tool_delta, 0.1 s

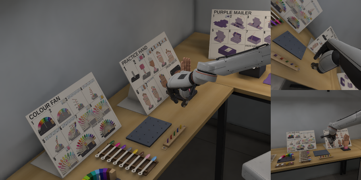R 140 1054 1637, 8 95 32, -78 -14 61, 6, tips 21 47 176, 22 86 178, 9 62 105, -14 57 94, -30 55 84. Base. Camera 1200, -3 51 86, 100 6 0

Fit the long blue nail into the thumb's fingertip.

R542481526500496504501t500500500i500499500m500500500r500500500l500501499
